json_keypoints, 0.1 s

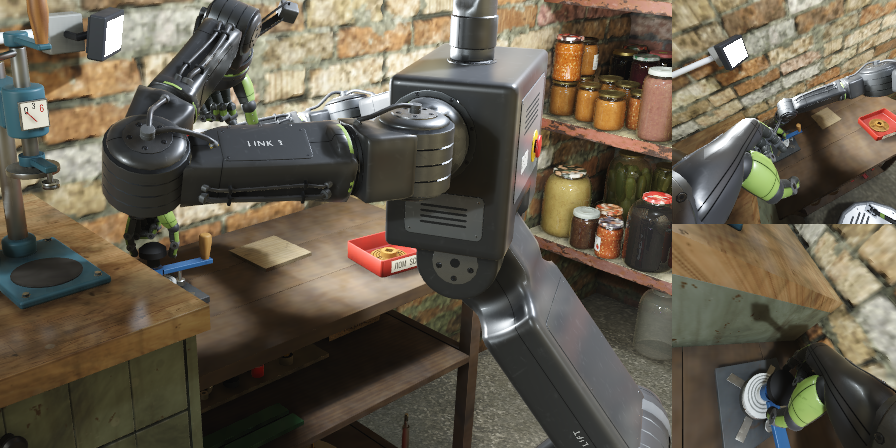R 627 -78 109, 0 -1 -100, 95 30 0, 38, tips 14 11 124, 15 83 126, 6 44 73, -10 40 64, -21 39 56. L 367 34 404, -15 -28 -95, -86 52 -1, 25, tips 15 -19 124, 15 -75 125, 6 -44 74, -10 -40 66, -21 -39 60. Base. Camera -222 1167 750, 33 -87 -37, -93 -36 1
{"right": {"points": [627.0, -77.6, 229.4, 599.2, -86.9, 109.5, 654.1, -69.6, 109.3], "thumb": [14.5, 10.7, 124.3], "index": [15.2, 83.0, 125.8], "middle": [6.3, 43.6, 73.1], "ring": [-9.6, 40.2, 64.2], "little": [-21.4, 39.5, 55.7]}, "left": {"points": [385.5, 68.3, 517.5, 347.6, 46.1, 403.5, 386.5, 22.6, 404.2], "thumb": [15.2, -18.7, 124.2], "index": [15.3, -74.5, 125.4], "middle": [6.5, -43.8, 74.3], "ring": [-10.1, -40.2, 65.9], "little": [-21.3, -39.4, 59.6]}, "base": [0.0, 0.0, 0.000]}

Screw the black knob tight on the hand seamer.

{"right": {"points": [628.1, -79.5, 230.1, 604.7, -97.3, 110.3, 651.1, -63.1, 110.0], "thumb": [14.4, 10.9, 124.3], "index": [15.1, 82.6, 125.8], "middle": [6.3, 43.8, 73.7], "ring": [-9.6, 40.1, 65.4], "little": [-21.4, 39.5, 57.7]}, "left": {"points": [385.7, 68.7, 517.1, 347.6, 46.5, 403.2, 386.6, 23.0, 403.8], "thumb": [15.3, -18.8, 124.2], "index": [15.2, -74.4, 125.4], "middle": [5.7, -43.8, 74.2], "ring": [-10.2, -40.1, 65.7], "little": [-20.9, -39.5, 59.6]}}
